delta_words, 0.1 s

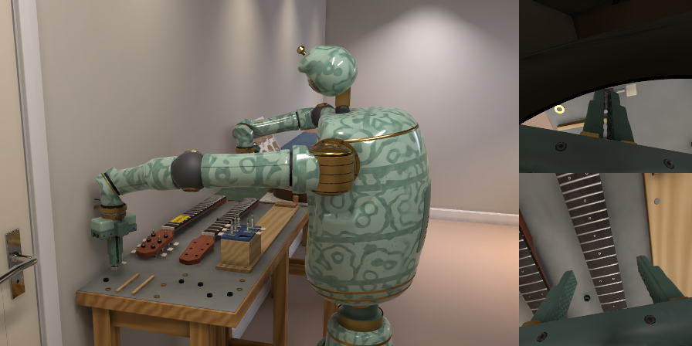R -49 505 2000, 1 100 0, 96 -1 -28, 76. L -382 558 1413, -1 100 0, 67 1 74, 6. Base. Camera 606, 0 22 98, 100 -1 0

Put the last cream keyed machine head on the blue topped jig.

R right 0 L right 20 up 30 away 4 cw 5 tipright 1 close 6 B500500500
